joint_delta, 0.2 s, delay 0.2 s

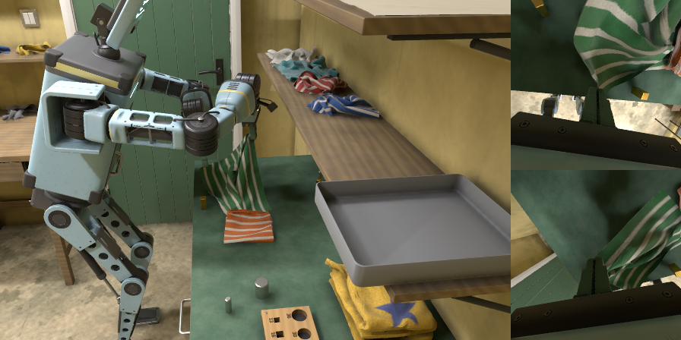R joints 104 16 -74 83 -100 90 82, 555 -17 1013, 11 20 -97, -29 -93 -22, 2. L joints 89 22 -83 120 -118 87 96, 373 -6 902, 14 -22 -97, 0 -97 22, 2. Torso joints 449. Base. Camera 411 -1385 1600, 10 88 -47, 99 -11 0

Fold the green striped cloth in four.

R514575547578531515572499 L519505500516490480427499 B500500500
